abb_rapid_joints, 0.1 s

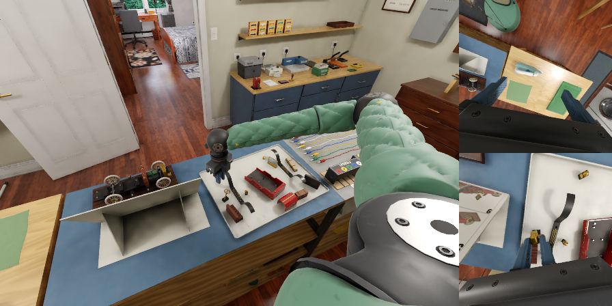R joints 71 64 -94 117 -108 75 39, 631 -336 128, -1 0 -100, 29 -96 0, 17. L joints 36 113 -17 113 116 -101 15, 470 650 655, 0 0 -100, 0 100 0, 110. Torso joints 883. Base. Head -34 41. Camera 130 -45 789, 62 -42 -66, -56 -83 0
T_ROB_R: MoveAbsJ [70.6,63.9,-94.0,116.8,-107.6,75.1,38.6], vmax, fine, tool0;
T_ROB_R: g_MoveTo 17.3;
T_ROB_L: MoveAbsJ [35.9,112.9,-16.9,113.2,115.7,-100.9,15.3], vmax, fine, tool0;
T_ROB_L: g_MoveTo 110.0;
Set_torso [882.7];
Set_base [0.0,0.0,0.0];
Set_head [-33.8,41.3];

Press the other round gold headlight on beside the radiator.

T_ROB_R: MoveAbsJ [73.0,57.7,-94.0,109.3,-105.5,76.1,22.5], vmax, fine, tool0;
T_ROB_R: g_MoveTo 7.7;
T_ROB_L: MoveAbsJ [35.9,112.9,-17.0,113.2,115.7,-100.8,15.3], vmax, fine, tool0;
Set_base [-0.1,0.0,0.0];
